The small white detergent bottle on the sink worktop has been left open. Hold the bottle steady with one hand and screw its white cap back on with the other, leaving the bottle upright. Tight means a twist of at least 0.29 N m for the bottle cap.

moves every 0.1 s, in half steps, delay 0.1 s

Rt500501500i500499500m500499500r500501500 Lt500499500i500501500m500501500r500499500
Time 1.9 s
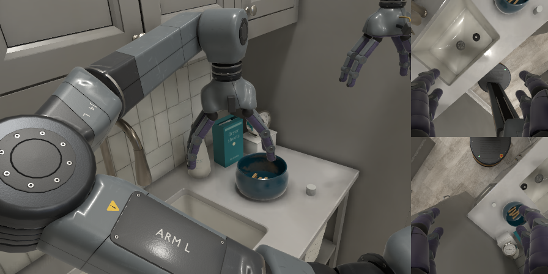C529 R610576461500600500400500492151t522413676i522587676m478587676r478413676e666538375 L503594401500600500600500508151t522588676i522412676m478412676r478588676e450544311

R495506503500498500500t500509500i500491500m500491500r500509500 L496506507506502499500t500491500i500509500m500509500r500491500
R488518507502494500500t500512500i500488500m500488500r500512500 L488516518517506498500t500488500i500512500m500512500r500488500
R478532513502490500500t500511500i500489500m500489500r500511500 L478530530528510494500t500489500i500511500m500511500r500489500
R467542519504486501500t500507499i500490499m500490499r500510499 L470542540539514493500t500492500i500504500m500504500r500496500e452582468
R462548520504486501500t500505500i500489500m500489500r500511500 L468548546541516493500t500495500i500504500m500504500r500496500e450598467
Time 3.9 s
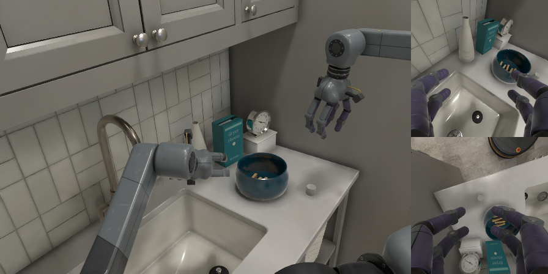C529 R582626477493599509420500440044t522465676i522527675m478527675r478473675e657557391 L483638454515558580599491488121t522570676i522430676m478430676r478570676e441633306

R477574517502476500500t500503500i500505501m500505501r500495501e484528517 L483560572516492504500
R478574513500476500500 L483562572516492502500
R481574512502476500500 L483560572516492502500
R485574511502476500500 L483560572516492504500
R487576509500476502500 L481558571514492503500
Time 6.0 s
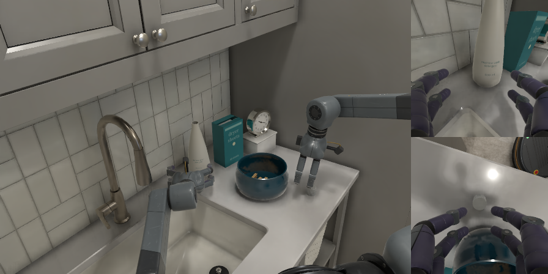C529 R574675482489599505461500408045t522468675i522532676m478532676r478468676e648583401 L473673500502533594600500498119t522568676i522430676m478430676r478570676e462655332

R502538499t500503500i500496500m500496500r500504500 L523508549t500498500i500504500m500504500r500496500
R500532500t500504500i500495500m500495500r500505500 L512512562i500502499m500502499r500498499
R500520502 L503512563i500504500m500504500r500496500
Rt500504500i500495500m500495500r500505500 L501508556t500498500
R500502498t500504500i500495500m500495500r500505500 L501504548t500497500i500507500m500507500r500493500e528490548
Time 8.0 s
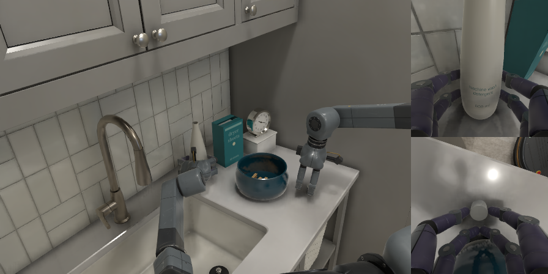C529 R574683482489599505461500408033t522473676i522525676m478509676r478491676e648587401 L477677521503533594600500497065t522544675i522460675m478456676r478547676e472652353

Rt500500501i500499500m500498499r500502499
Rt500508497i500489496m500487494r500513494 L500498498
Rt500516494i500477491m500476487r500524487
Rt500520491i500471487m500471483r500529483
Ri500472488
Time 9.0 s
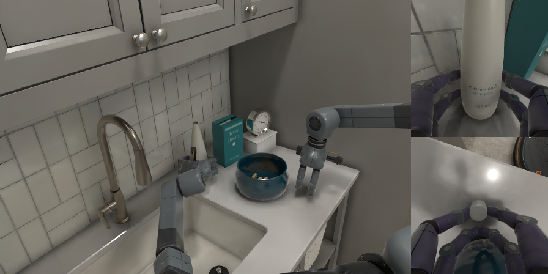C529 R574681482489599505461500408026t522476675i522521675m478507675r478494675e648585401 L477676521503533594600500497064t522544675i522460675m478456675r478547676e471652352

R493406488500486500500 L505470464
R490390481500478500500 L505472446500502500500
R487390476500470500500 L509476430500508500500
R487404478500456500500 L511486420500512500500
R486424482498436500500 L511492418500512500500
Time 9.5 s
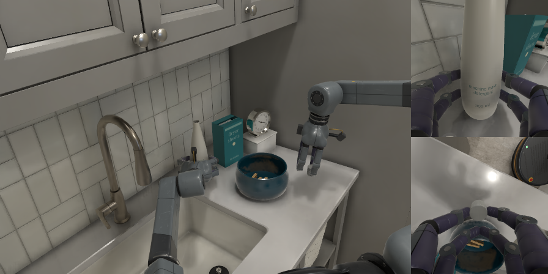C529 R572655478488599503480501402026t522476675i522521675m478507675r478494675e651573398 L479671507506534594600500494064t522544675i522460675m478456675r478547676e462653337

R489434487498424500500 L517496420500510500500e460494429
R489434487498420500500 L525496422500510500500e467494430
R488430483500420500500 L533498424500510498500
R486428480500420500500 L536496426502510499500
R483432475500420500500 L542498428500510500500
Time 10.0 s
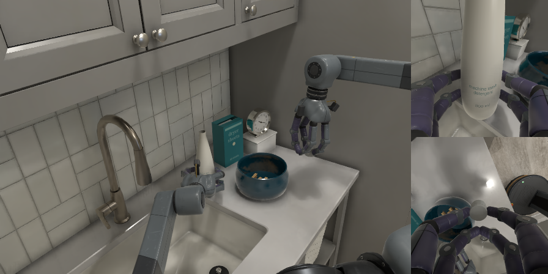C529 R568635474489599494551500414026t522476675i522521675m478507675r478494675e646570398 L486671485514534593599500485064t522544675i522460675m478456675r478547676e453651318

R479440474500422500500e466478496 L545498431500508500500
R476448472500422500500 L551498434500508500500
R473452467500420500500 L554500437500508500500
R472458462500420500500 L556498439500508500500
R469466460500420500500 L558500440500508498500
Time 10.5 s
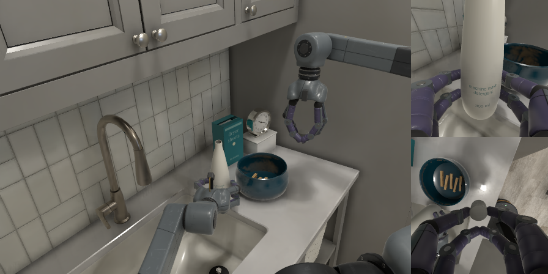C529 R562620465496599488597500474026t522476675i522521675m478507675r478494675e637565397 L500671467521534592597501477064t522544675i522460675m478456675r478547676e451650305

R467474457500420500500 L560500440500508498500
R465480457500420498500 L559500442500508500500
R467484459500422498500 L558498446500508500500
R470488462498422500500 L555500450500508500500
R469494460498422500500e485486492 L547500458500506500500
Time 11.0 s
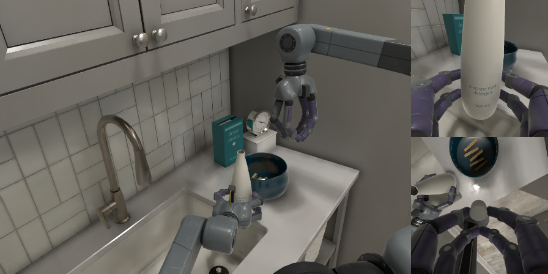C529 R553614454506599489587500549026t522476675i522521675m478507675r478494675e631562396 L516672451528534590596500470064t522544675i522460675m478456675r478547676e453652294

R462500452500422500500e490484491 L541500467500506500500
R461506449500428500500e491490494 L531498474
R467510457500440502500 L519498482
R476510470500456502500 L511498490500502500500
R488510483498472500500
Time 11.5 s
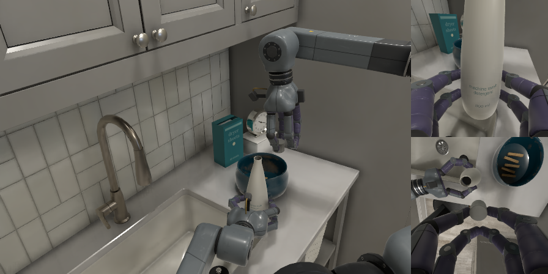C529 R544615442511599495538500592026t522476675i522521675m478507675r478494675e629560394 L524672444530534589595500467064t522544675i522460675m478456675r478547676e456653291

R494506490498484500500
hold
hold
hold
hold
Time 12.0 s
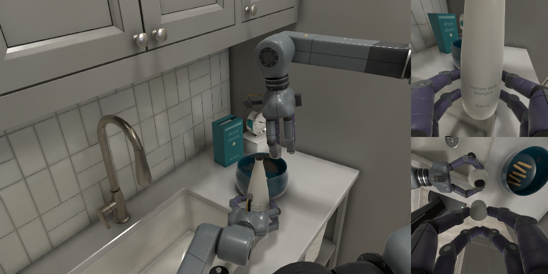C529 R543616440512599496529500596026t522476675i522521675m478507675r478494675e629560394 L525672444531534589594501467064t522544675i522460675m478456675r478547676e455653291

R491500504
R480502507
R469504511
R464504514502500500500
R466504512
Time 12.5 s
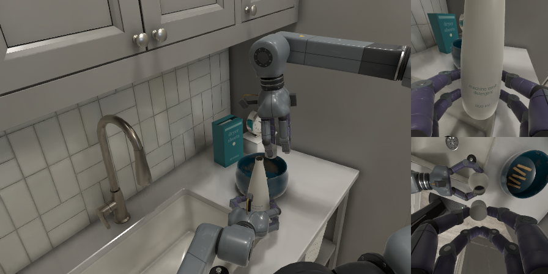C529 R537617443512599495529501596026t522476675i522521675m478507675r478494675e621562394 L525672444531534589594501467064t522544675i522460675m478456675r478547676e455653291

R473506510
R482508506
R491508504
R498504501
hold
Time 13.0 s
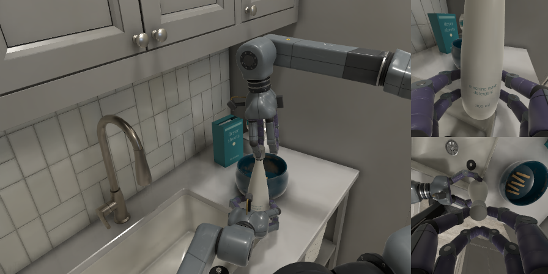C529 R532619445512599496529500596026t522476675i522521675m478507675r478494675e615564393 L525672444531534589594501467064t522544675i522460675m478456675r478547676e455653291

hold
hold
hold
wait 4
R500504498
R502506499500490500500
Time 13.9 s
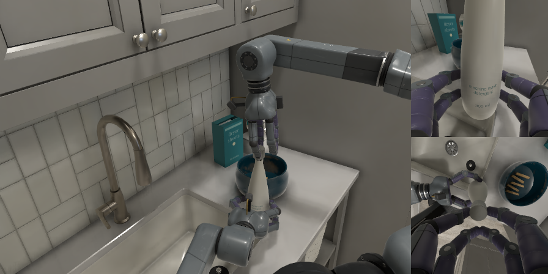C529 R532619445512599496529500596026t522476675i522521675m478507675r478494675e615564394 L525672444531534589594501467064t522544675i522460675m478456675r478547676e455653291

R501506502500476500500
R501506504500468500500
R501506504500464500500
R501504504500464500500
R501504504500464500500
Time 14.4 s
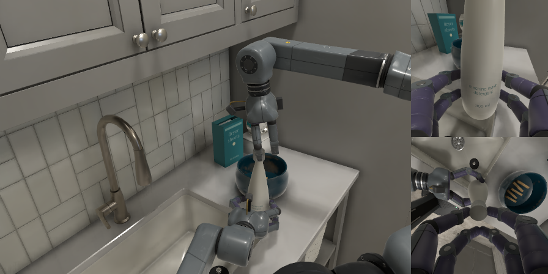C529 R532621446513599499503500600026t522476675i522521675m478507675r478494675e616565394 L525672444531534589594501467064t522544675i522460675m478456675r478547676e455653291

R501506504500470500500
R500506502500482500500 Li499525495m499525495r499473495
R500508502500490500500
R500508500
R502510499
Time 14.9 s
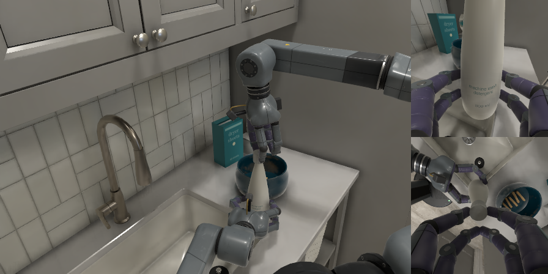C529 R532623447513599502483500598026t522476675i522521675m478507675r478494675e616566394 L525672444531534589594501467064t522544675i522460675m478456675r478547676e455653291

R502510499
R500510498 L502496499
R500510498
R500510498
R500510500
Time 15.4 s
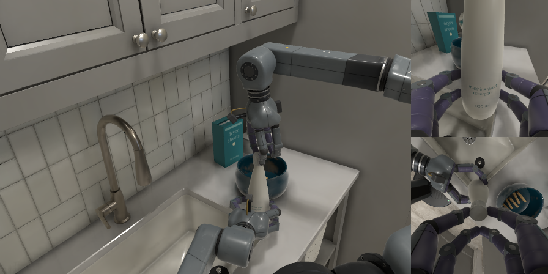C529 R532625447512599502483501599026t522476675i522521675m478507675r478494675e617566395 L525673444531534589594500467064t522544675i522460675m478456675r478547676e455653291

hold
R500508498
hold
R501508496502510499500t500524490i500466485m500466479r500534479
R501506494502524499500t500525489i500465483m500464477r500536477
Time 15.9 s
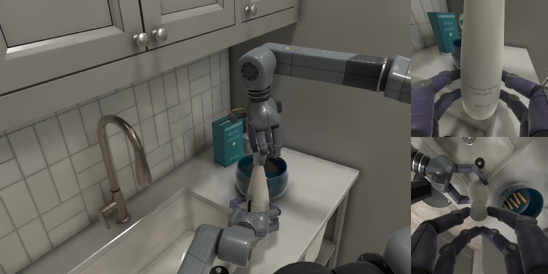C529 R532625447512599501484500599026t522476675i522521675m478507675r478494675e617566395 L525673444531534589594500467064t522544675i522460675m478456676r478547676e455653291

R502506492500542498500i500464483 L500492498500500500500
R501508488500562498500
R499510485500576498500e494498499
R498508483500586498500
R496508483500590498500
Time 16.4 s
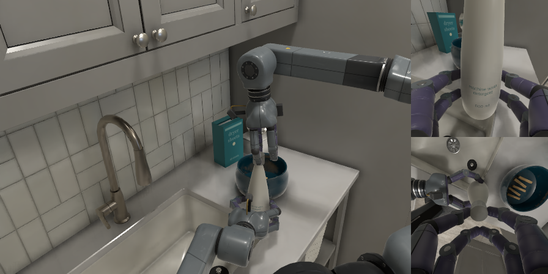C529 R532625444511599496537500593025t522477674i522522675m478506675r478494675e617566395 L525672444531534589594500467064t522544675i522460676m478456676r478547676e455653291

R494508484498592500500
R491508487498594500500
R488508489499594498500
R486508490499592498500
R485508492498592500500e506494499
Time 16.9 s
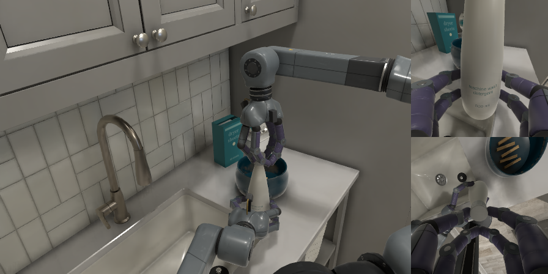C529 R529625441503599488595500531025t522477674i522522675m478506675r478494675e618567395 L525672444531534589594500467064t522544675i522460676m478456676r478547676e455653291

R484508496500594500500
R486508499500594500500
R487508501498592500500
R487508503498592500500 Li499525494m499525495r499473495
R486508507498594500500 Li499525494m499525494r499473494
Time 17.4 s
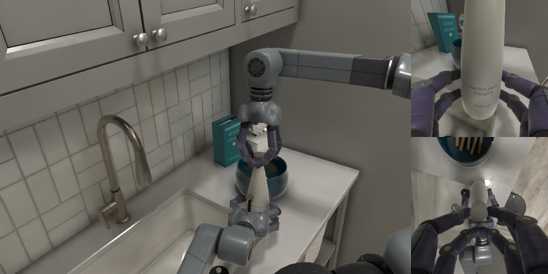C529 R524625441493599490584500446025t522477674i522521675m478506675r478494675e621564395 L525672444531534589594501467064t522544675i522460676m478456676r478547676e455653291

R489508510498594501500
R491508510500592502500
R495508511500592502500e506478493
R497508514500594502500 Li499525494m499525495r499473495
R499508514500594500500 Li499525494m499525495r499473495
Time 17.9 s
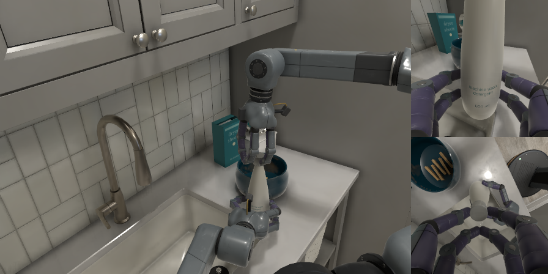C529 R521625445488599499511500401025t522477674i522521675m478506675r478494675e622558393 L525672444531534589594500467064t522544675i522460675m478456676r478547675e455653291

R501510513500592500500 Li499525494m499525495r499473495
R505508514500592502500 Li499525494m499525494r499473494
R507508512501588502500 Li499525494m499525494r499473494
R508508510502580500500 Li499525494m499525494r499473494
R509508506500572500500 Li499525494m499525494r499473494
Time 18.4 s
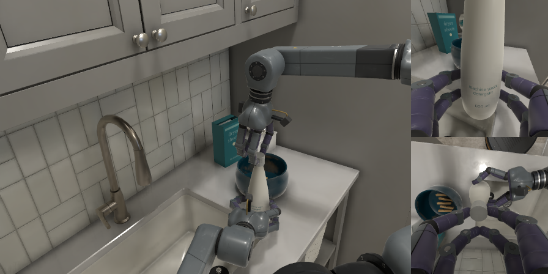C529 R522625449491599508432500426025t522477674i522521675m478506675r478494675e620554390 L525672444531534589594500467064t522544675i522460675m478456676r478547675e455653291

R509508504500564500500e489482487 Li499525494m499525494r499473494
R507508504502554500500 Li499525494m499525494r499473494
R508508502502544499500 Li499525494m499525495r499473495
R508508500500538498500 Li499525494m499525495r499473495
R506508501500534500500 Li499525494m499525495r499473495
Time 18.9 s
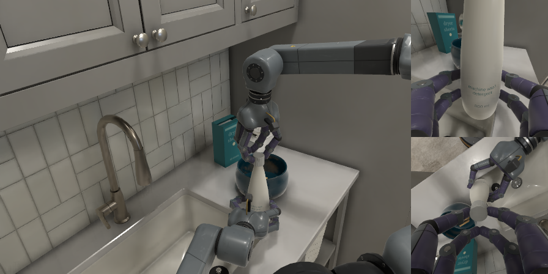C529 R525625451496599512405500469025t521477674i522521675m478506675r478494675e617550387 L525672444532534589594500466064t522544675i522460676m478456676r478547675e455652291

R504508501502530500500 Li499525494m499525494r499473495
R506508499502528500500i499464483 Li499525494m499525494r499473495
R504508499502522499500i499464483 Li499525494m499525494r499473495
R502508499500514498500i498464483 Li499525494m499525494r499473495
R500508498500508500500i498464483 Li499525494m499525494r499473495
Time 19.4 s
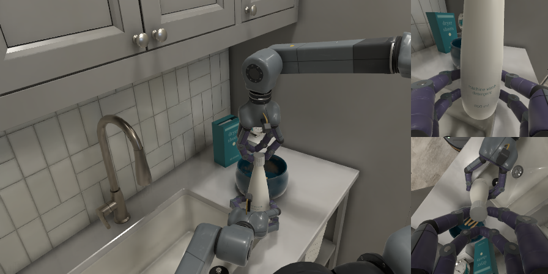C529 R526625451499599512400500491025t520477674i522521675m478506675r478494675e616549386 L525672444532534588594500466064t522543675i522460676m478456676r478546675e454652292

R502508499502508500500i498464483 Li499525493m499525494r499473494
Ri498464483 Li499526493m499525494r499473494
R502508499500508498500i498464483 L500494498i499525494m499525494r499473495
R500508498i498464483 Li499526493m499525494r499474495
Ri498464483 Li499526493m499526494r499474495
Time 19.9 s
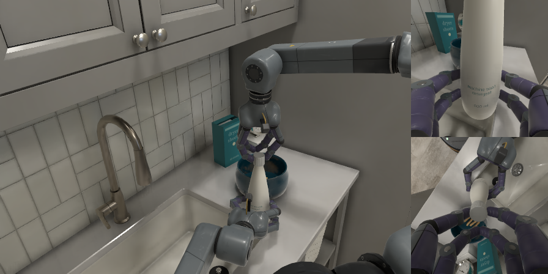C529 R526625451499599512400500495025t520477674i522521674m478506675r478494675e616549386 L525672444532534588594500465064t522543675i522460676m478456676r478546675e454652292

Ri497464483 Li499526493m498526494r499474495
Ri497464483 Li498526493m498525494r498474495
Rt502525489i497464483 Li498526493m498525494r498474495
Rt501513495i498481493m500480490r500519490 Li498526493m498525494r498474495
Rt499500500i500499500m500499500r500501500 Li498526493m498526494r498474495
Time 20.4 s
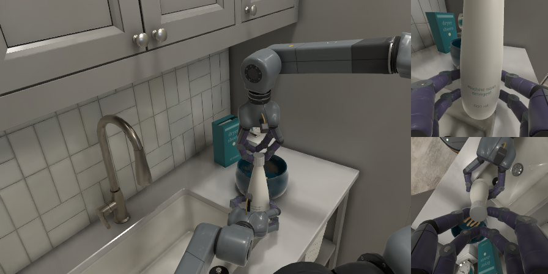C529 R526625451499599512400500495025t520477674i522521675m478506675r478494675e616549386 L525672444532534588594500465064t522543675i522460676m478456676r478546675e454651292

Rt500499500i500501500m500501500r500499500 Li498526493m498526494r498474495
Rt501498500i500503501m500502500r500498500 Li498526493m498525494r498474495
Rt501497500i500503500m500503499r500497499 Li498525493m498525494r498473495
Rt501492500i500508500m500511499r500489499 Li498525494m498525494r498473495
Rt501487500i500514500m500524500r500476500 Li498525494m498525495r498473495
